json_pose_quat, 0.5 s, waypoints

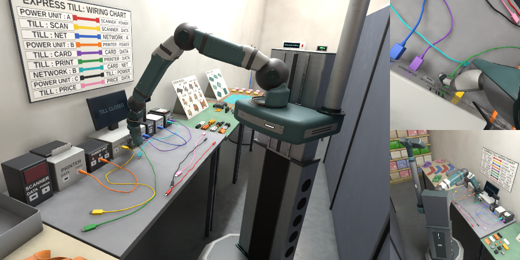R 454 -467 840, 36 -63 -69, -29 63 -72, 0, tips 57 48 113, 19 45 119, 5 37 70. Base. Camera 757 589 1343, -51 -78 -36, -85 53 5
{"arm": {"position": [0.454, -0.467, 0.840], "rotation": [0.112, -0.207, 0.895, -0.378], "gripper": 0.000, "thumb": [0.057, 0.048, 0.113], "index": [0.019, 0.045, 0.119], "middle": [0.005, 0.037, 0.070]}, "base": [0.000, 0.000, 0.000]}

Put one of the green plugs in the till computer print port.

{"arm": {"position": [0.457, -0.463, 0.841], "rotation": [0.110, -0.208, 0.897, -0.374], "thumb": [0.065, 0.049, 0.109], "index": [0.020, 0.043, 0.118]}}
